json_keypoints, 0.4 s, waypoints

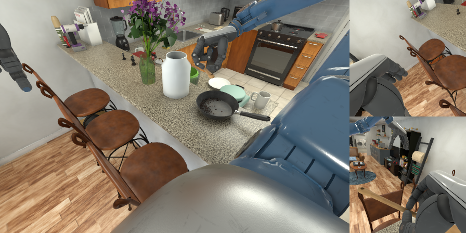R 437 -565 274, -18 52 -83, 74 63 23, 0, tips 25 55 154, 26 80 156, 9 64 89, -14 61 79, -31 59 72. L 694 -35 366, 0 0 -100, -100 0 0, 136, tips 21 15 175, 30 -149 177, 6 -149 178, -18 -150 173, -40 -147 146. Camera 114 -62 572, 51 -52 -69, -71 -70 0
{"right": {"points": [458.7, -627.3, 374.3, 429.2, -570.9, 272.1, 443.9, -558.3, 276.7], "thumb": [25.2, 54.8, 153.9], "index": [25.9, 80.5, 155.9], "middle": [8.9, 64.1, 88.7], "ring": [-14.3, 61.2, 79.4], "little": [-31.2, 59.3, 72.1]}, "left": {"points": [693.8, -35.5, 486.2, 615.4, -35.2, 366.4, 771.7, -35.4, 366.0], "thumb": [21.5, 15.5, 175.3], "index": [29.9, -148.5, 176.9], "middle": [5.7, -149.1, 177.9], "ring": [-17.7, -149.8, 172.6], "little": [-39.8, -147.1, 145.8]}}

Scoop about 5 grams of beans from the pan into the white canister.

{"right": {"points": [399.3, -661.2, 314.3, 344.2, -599.3, 227.0, 357.3, -584.8, 231.2], "thumb": [24.9, 66.7, 147.0], "index": [28.1, 69.3, 149.7], "middle": [8.9, 63.6, 89.4], "ring": [-14.5, 61.5, 78.9], "little": [-30.4, 58.8, 72.6]}, "left": {"points": [695.2, -35.1, 485.6, 616.7, -34.8, 365.9, 773.0, -34.9, 365.4]}}
